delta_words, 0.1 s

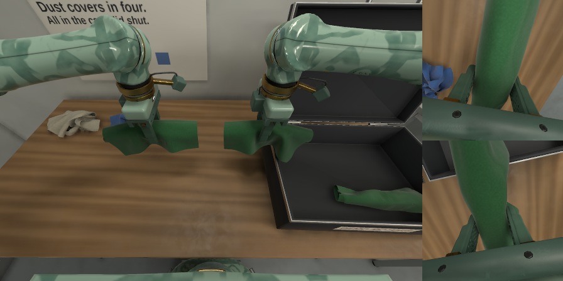R 136 321 290, -1 100 0, -1 0 -100, 40. L -151 324 287, 0 100 -1, 1 -1 -100, 49. Base. Head 0 52. Camera 517, 0 78 62, 100 0 0

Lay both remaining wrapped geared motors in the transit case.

R up 2 near 1 tipaway 0 close 6 L up 2 near 1 tipaway 0 close 6 B499491500
